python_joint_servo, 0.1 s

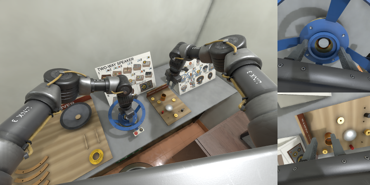R joints 87 22 -125 56 -58 16 18, 638 -321 132, 0 -1 -100, -93 -37 0, 36. L joints 75 -2 -111 76 -67 -9 104, 474 10 73, -1 1 -100, -91 -42 0, 78. Torso joints 875. Base. Camera 125 -12 763, 61 -9 -79, -15 -99 0
right.servo_j([1.520, 0.383, -2.175, 0.975, -1.011, 0.285, 0.315])
right.gripper.move(0.036)
left.servo_j([1.316, -0.038, -1.941, 1.328, -1.172, -0.160, 1.818])
left.gripper.move(0.078)
torso.move(0.875)
base.move(0.000, 0.000, 0.000)

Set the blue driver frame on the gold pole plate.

right.servo_j([1.520, 0.384, -2.174, 0.978, -1.010, 0.283, 0.316])
left.servo_j([1.299, -0.043, -1.950, 1.308, -1.156, -0.171, 1.804])
left.gripper.move(0.068)
